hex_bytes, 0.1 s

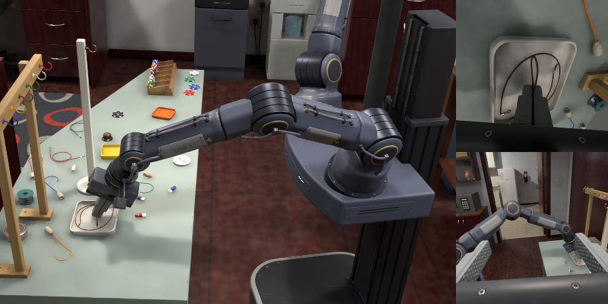R 39 472 1664, -7 7 -100, -100 -2 7, 110. L -274 898 1181, -46 87 17, -89 -44 -11, 1. Camera 924, 2 52 85, 100 -5 0

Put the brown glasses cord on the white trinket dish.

8008008008008008000007FF80F805800800800FFF
